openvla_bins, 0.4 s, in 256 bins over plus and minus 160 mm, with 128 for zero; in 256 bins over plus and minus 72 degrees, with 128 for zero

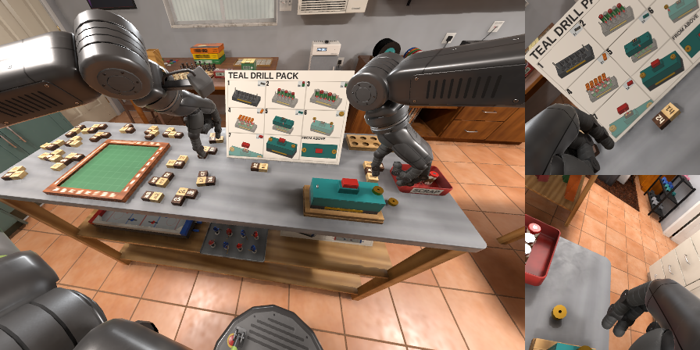R 298 1 412, 3 69 72, 88 32 -34, 36, tips 15 21 124, 24 72 125, 7 72 125, -10 40 66, -22 39 60. L -126 -78 420, 4 69 73, -31 70 -65, 39, tips 15 -9 124, 15 -83 125, 7 -43 74, -10 -40 66, -22 -39 60. Base. Head 18 40. Camera 418, -4 -68 -73

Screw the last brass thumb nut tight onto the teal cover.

149 124 129 126 95 93 96 128 128 128 128 128 128 128 128 128 128 128 128 128 128 128 128 128 128 128 128 128 104 128 128 128 128 128 128 128 128 128 128 128 128 128 128 128 128 128 128 128 128
